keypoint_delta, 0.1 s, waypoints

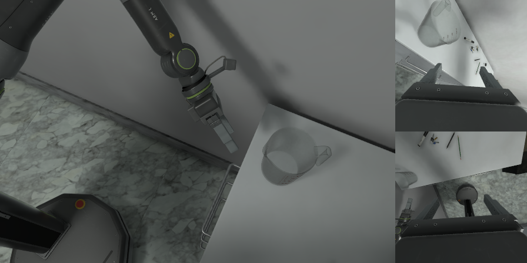R -21 453 -103, 0 100 0, -52 0 -85, 110. L 79 764 305, 54 58 -60, 0 -72 -70, 93. Camera 1219, 1 92 39, 100 -1 0

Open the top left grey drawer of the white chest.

R500501500500499500500500500 L447580505538545579514455480
